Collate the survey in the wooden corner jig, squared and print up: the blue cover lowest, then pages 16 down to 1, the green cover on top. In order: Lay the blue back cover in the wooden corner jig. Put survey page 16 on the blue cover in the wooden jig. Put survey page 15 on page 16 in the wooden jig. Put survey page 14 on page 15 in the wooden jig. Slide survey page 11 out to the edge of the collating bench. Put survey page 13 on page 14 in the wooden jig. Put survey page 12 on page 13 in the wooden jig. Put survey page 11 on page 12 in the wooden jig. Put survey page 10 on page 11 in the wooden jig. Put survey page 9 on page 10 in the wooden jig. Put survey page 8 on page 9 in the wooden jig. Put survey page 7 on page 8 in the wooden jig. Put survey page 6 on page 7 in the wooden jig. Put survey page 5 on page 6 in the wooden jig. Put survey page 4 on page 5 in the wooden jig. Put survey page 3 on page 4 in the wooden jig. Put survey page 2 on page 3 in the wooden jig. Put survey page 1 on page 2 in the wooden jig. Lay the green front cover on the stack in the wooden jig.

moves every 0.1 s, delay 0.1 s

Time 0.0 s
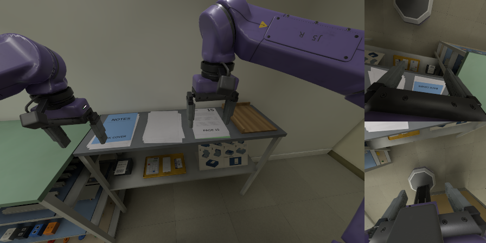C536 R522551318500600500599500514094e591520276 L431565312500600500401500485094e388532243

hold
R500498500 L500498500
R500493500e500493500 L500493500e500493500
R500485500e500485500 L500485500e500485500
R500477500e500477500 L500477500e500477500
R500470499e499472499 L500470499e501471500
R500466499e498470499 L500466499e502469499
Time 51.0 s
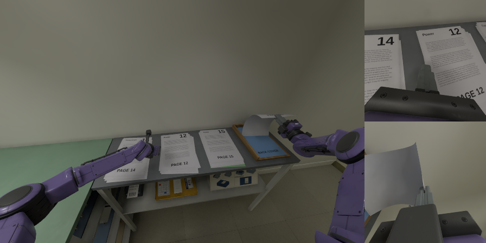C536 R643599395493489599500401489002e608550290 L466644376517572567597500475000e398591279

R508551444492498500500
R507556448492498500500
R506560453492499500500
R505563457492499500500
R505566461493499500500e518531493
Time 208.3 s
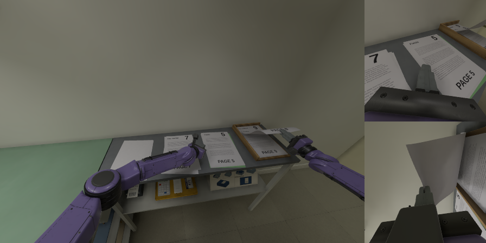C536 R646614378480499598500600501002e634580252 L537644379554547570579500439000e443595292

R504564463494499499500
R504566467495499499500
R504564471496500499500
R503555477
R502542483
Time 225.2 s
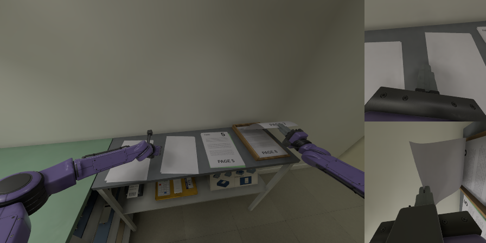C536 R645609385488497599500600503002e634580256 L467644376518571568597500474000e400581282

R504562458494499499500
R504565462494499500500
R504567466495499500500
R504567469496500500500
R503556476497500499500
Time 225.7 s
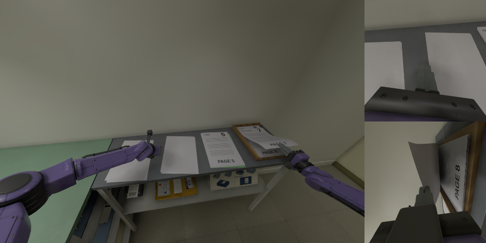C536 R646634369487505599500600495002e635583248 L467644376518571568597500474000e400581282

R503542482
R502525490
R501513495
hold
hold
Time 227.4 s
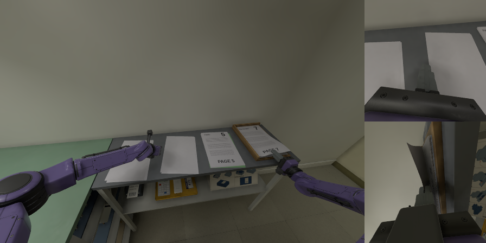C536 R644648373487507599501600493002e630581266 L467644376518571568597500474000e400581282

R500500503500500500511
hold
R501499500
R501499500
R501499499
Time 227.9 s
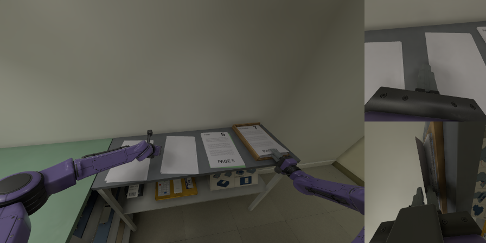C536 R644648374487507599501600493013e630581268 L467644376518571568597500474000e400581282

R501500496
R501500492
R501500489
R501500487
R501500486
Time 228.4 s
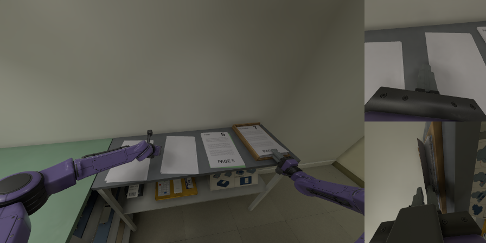C536 R644648372487507599501600493013e630581266 L467644376518571568597500474000e400581282

R502500485
R503500481
R503499477
R502499481
R501499488
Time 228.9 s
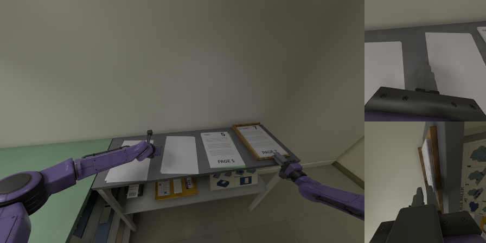C536 R645648366487507599501600493013e633582258 L467644376518571568597500474000e400581282

hold
hold
hold
hold
R488501486497502500500 L484496486499499501500
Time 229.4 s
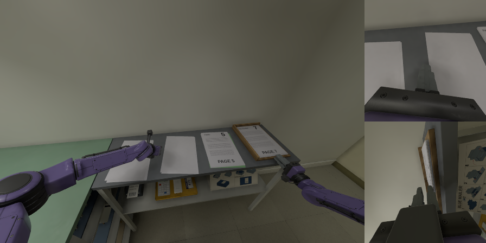C536 R645648363487507599501600493013e634582254 L467644376518571568597500474000e400581282

R474502474495505499503e505511444 L469493473497498501500
R457502469492508499500e503517432 L455491462496497501500
R444501472491510498505e498520439 L450490456496497501500
R434502478489510499500e496517455 L447492455496497501500
R429504483488509500504 L447495457495497501500
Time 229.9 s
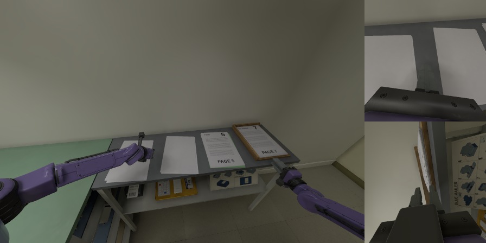C536 R635649356496514599501599486021e635587238 L456642367516573566597500477000e390577274

R427507486487509500500 L447498458495497501500
R428509485487509500505 L446499459495496500500
R428510484487508500500 L445502458495496500500
R429510483488506500505 L444505459495496500500
R429509483490503500500 L443509461495497501500
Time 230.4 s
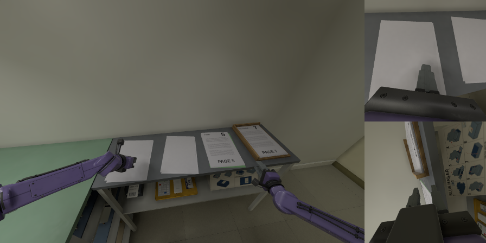C536 R608650350508528596498596472030e635587236 L435641351512577563598500481000e376575255

R429508483493500501504 L443512463495497501500
R428506484495497501500 L443516464495496501500
R427505484497494502505 L446519468495496501500
R426504484499491502500 L460522476
R425503483501488503505 L475522487
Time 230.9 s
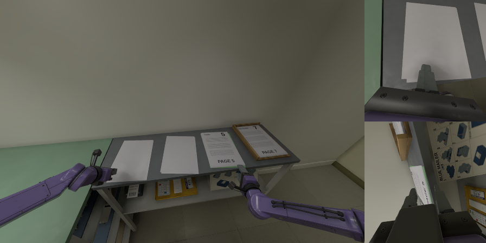C536 R580653344508537593497593463044e633581259 L413645336508581558599500486000e369577234

R425502484504484503500 L489517495
R424502484506481504505e468505553
R424502483506480505500e467511546
R423501483506480505505
R423501483505481505500
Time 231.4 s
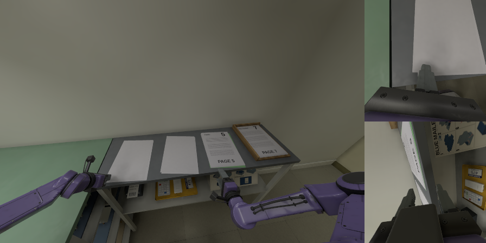C536 R551654338487532594501595467054e621581283 L407651333507582557599500487000e369578231

R423502484504482504504
R424503484502485503500
R425504485501488501505
R426505485499492500500e444523530
R426506485498495499505e441524526
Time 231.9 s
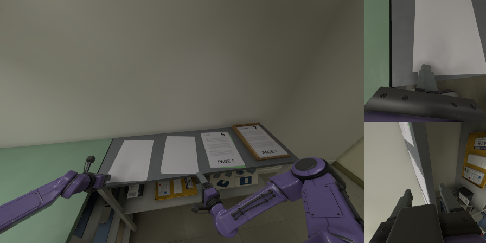C536 R521655332466527590503596473068e603588299 L407652333507582557599500487000e369578231

R427507486497497498500e437525521
R427507486496499497504e434523517
R428507487495502496500e431522512
R428508487494504495504e429522506
R429509488493505495500e429521500
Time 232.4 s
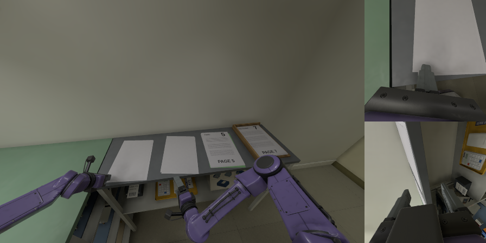C536 R493658327463530588507595470077e579597308 L407651333507582557599500487000e369578231

R429509489493506495505e430520494
R429509492493506495500e432519488
R430509496493506495504e435519483 L500500500
R433509506493505495500e443517480
R439510517494504496500e452516478
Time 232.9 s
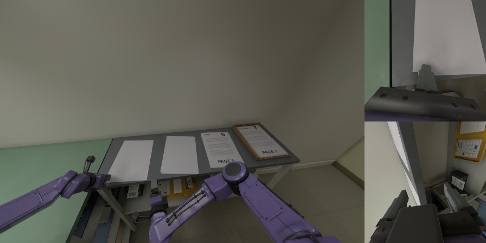C536 R465661324473540587510592461090e551605305 L407651333507582557599500487000e369578231

R453508524
R469507525
R484504519
hold
hold
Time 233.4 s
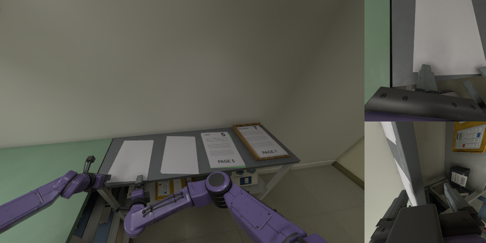C536 R448665331478546586512589456090e537610299 L407652333507582557599500487000e369578231

hold
hold
hold
R500504501 L500505500
R500508501 L500511500
R500510500 L500516500
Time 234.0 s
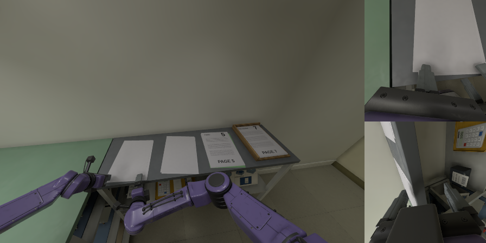C536 R447665333477546586512589456090e537610299 L407652333507582557599500487000e369578231

R500510500 L500517500
L500512500
R502503500
R512502502
R524502505
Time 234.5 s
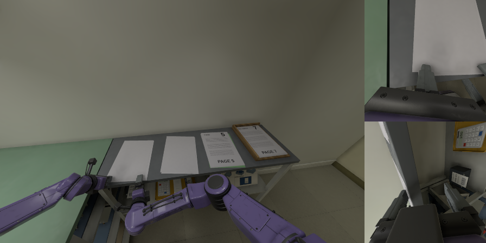C536 R447668333477545586512589457091e536611298 L407656334507581558599501487000e369578233

R535502507 L500508499
R540502508e536497514
R530502507e528498510
R516502505 L500506499
R506499503 L500498499
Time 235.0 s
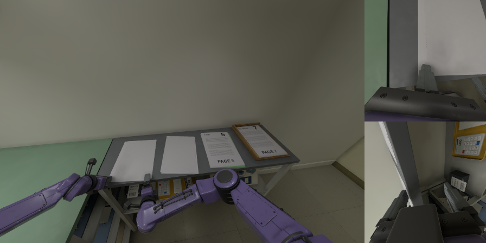C536 R457667335476545586512589457090e546610303 L407655334507581558599501487000e369578233

R500495502 L499491503
R491495501 L496488520
R481495500e492498498 L493487539e505497529
R473498499e476503491 L490491553e510497543
R469500499e473505488 L489496560e514499549
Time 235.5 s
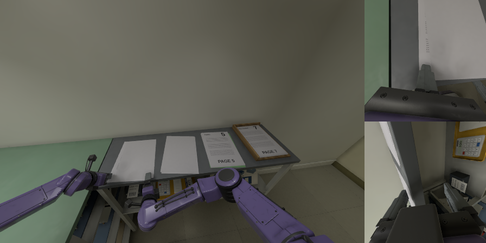C536 R457666335477545586512589456090e546609303 L406652338507582557599500487000e370577235

R467500499 L488499564
R467500499 L489501562
R467500499 L491501553
R469500499 L494501540
R477501499 L496503525
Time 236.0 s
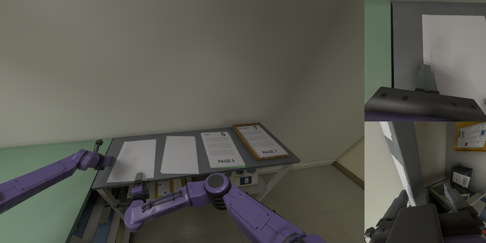C536 R445666335478545586512589456090e535611297 L402652361507582556599500487000e376577254

R486502499 L497506512
R495505499 L499511505
R498506499 L500514501
L501512500
R501503499 L500507500
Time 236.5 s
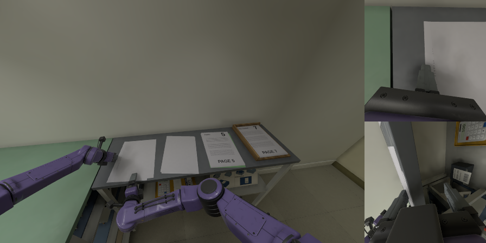C536 R439667335477545586512589456090e529612294 L401655367507582557599500487000e379579260

R505503494
R510502487
R515503480
R517503476
R516503478e511501505
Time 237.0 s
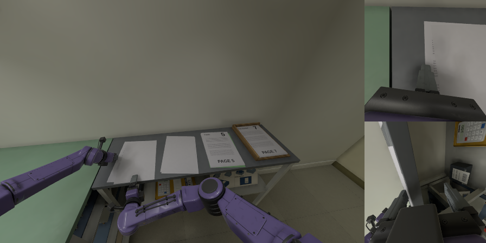C536 R441667332477545586512589457091e530611295 L401655368507581558599500487000e379579261

R514503482
hold
R505501495500501500500 L499506500
R501493501505501501500 L499498500
R499484504511502503495 L498489499
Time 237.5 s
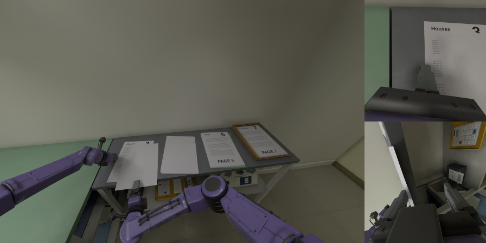C536 R445667325477545586512590457090e533612297 L401655368507581558599500487000e379579261

R498477505517502504500 L493482497
R498474504520503505465 L487475494
R498476504521503505500 L482474491
R498480505520503505500e487500491 L479476490
R498488504515502504500e492504492 L484483493
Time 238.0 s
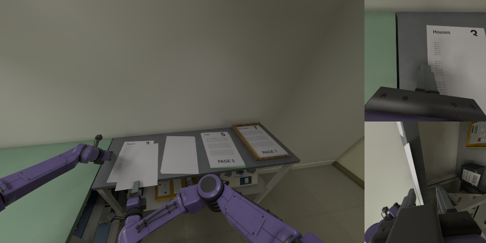C536 R445660326478525594506597475050e529608296 L398649366507582557599500487000e377577257

R499494502
hold
R501499500501500500460
R500499500500500500460
R500499500500500500460
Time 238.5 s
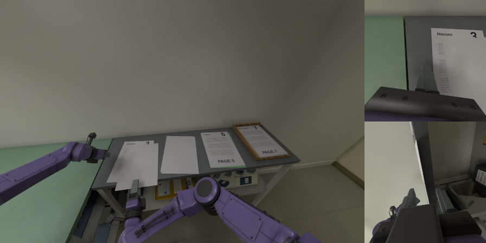C536 R444657327479512597503599488042e527609294 L394645364507582557599500487000e376575254

R500500500500500500488
hold
hold
R500479502501500500500
R500458504
R499440508
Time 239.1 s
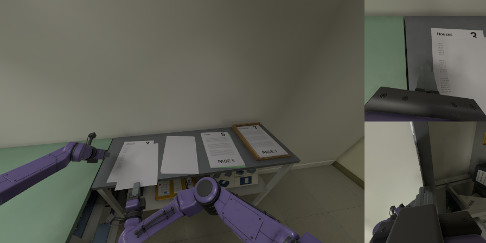C536 R444656327479512597503599488002e527609294 L394645364507582557599500487000e376575254

R499434512501500500500e510464521
R498432516e512466519
R498433520
R497434524
R496436528500500500500
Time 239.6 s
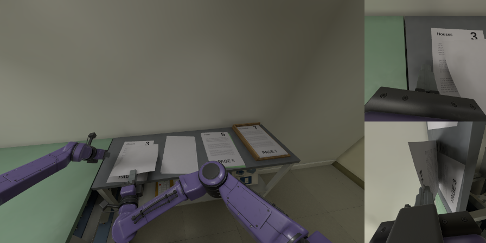C536 R444632332478512597503599489002e531595302 L394645364507582557599500487000e376575254

R495438532
R495440536499500500500e510480508
R495442538e511483507
R495444539e508486505
R496453534
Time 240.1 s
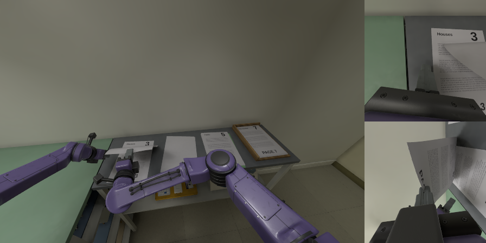C536 R442608345479513597503599488002e535586306 L394645364507582557599500487000e376575254

R497464526
R499479516
R500489508
hold
hold
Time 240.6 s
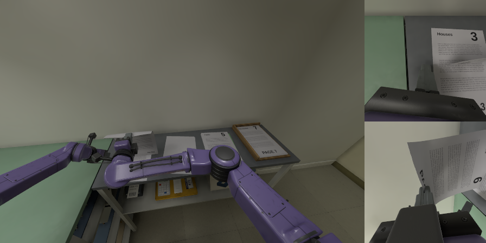C536 R441595354479513597503599488002e536582307 L394645364507582557599500487000e376575254

hold
hold
hold
hold
hold
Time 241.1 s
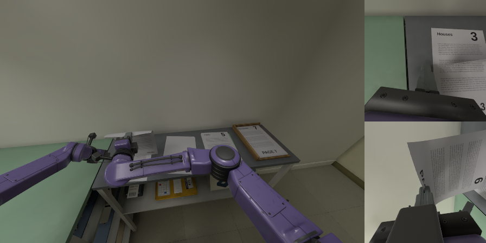C536 R441595355478512597503599488002e536582307 L394645364507582557599500487000e376575254

hold
hold
hold
hold
hold
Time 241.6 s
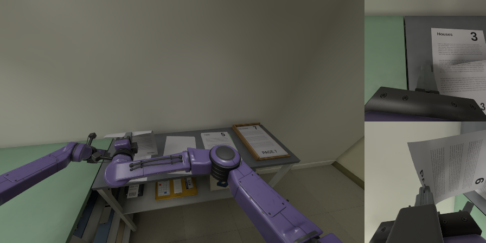C536 R441595354478512597503599488002e536582307 L394645364507582557599500487000e376575254

hold
hold
R509481496495502497500
R520464493490505493500
R537454493487513484500
R551458496487521475500
